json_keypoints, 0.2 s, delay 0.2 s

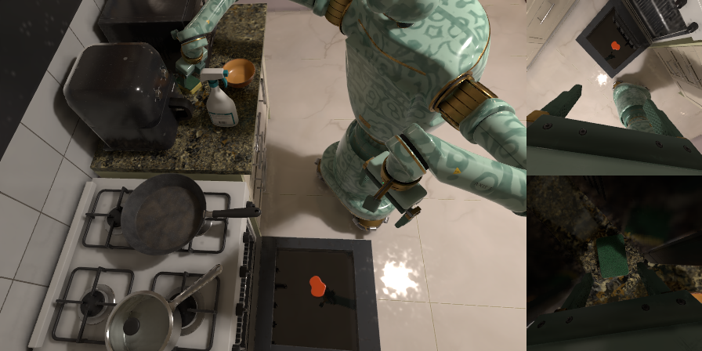R 604 -453 890, 15 -35 -92, -91 -41 0, 78. L 441 315 1050, 0 0 -100, 0 -100 0, 110. Camera 758 436 1715, -17 -43 -89, -85 52 -8
{"right": {"points": [586.0, -410.8, 1000.5, 649.1, -433.3, 889.5, 559.5, -473.2, 889.9]}, "left": {"points": [440.9, 314.6, 1170.3, 441.0, 249.5, 1050.4, 440.8, 379.5, 1050.3]}}

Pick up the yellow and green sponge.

{"right": {"points": [593.3, -417.7, 956.3, 656.3, -441.0, 845.5, 566.3, -479.9, 845.8]}, "left": {"points": [440.9, 314.7, 1170.3, 441.0, 249.6, 1050.3, 440.8, 379.6, 1050.2]}}
